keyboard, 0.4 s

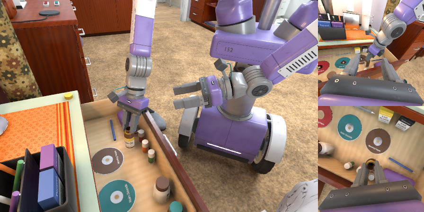R -87 476 474, -15 95 -26, -86 0 51, 23. L 71 330 464, -95 31 5, 5 0 100, 62. Camera 596, 2 62 78, 100 -4 0

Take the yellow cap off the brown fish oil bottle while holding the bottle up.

R> d1 f24 x23
